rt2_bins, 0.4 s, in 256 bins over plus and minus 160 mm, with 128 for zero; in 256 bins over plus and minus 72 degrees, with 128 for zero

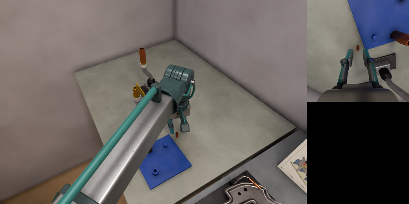R 110 -947 54, 0 0 -100, 74 67 0, 29. Base. Camera -78 -559 623, 42 -57 -71, -84 -53 -7

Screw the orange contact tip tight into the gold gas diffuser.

0 128 129 109 128 128 129 179 128 128 128
